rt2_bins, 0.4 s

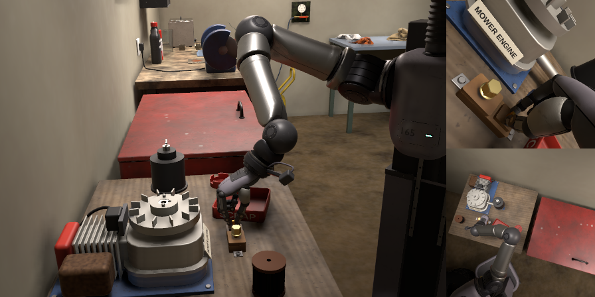R 457 -244 36, 0 0 -100, 72 -69 0, 0, tips 13 33 105, 13 48 106, 5 37 62, -8 34 55. Base. Camera 1072 286 502, -70 -63 -35, -66 75 -3

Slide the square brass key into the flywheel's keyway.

0 128 128 128 128 128 128 255 129 132 126 129 125 126 128 128 124 128 128 125 128 128 128
